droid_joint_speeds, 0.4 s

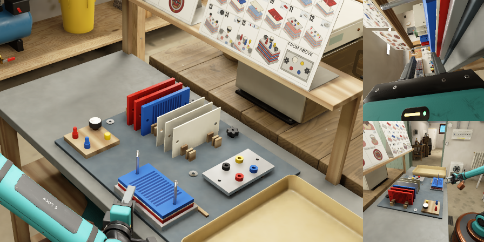R joints 56 -12 140 -90 -91 -40, 458 -186 83, 81 58 1, 1 -1 -100, 40. Base. Camera -331 -1087 1146, 60 56 -56, 71 -71 5

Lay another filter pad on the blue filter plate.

[-0.20, -0.46, 0.05, 0.54, 0.74, 0.20, 0.80, 0.000, 0.000, 0.000]
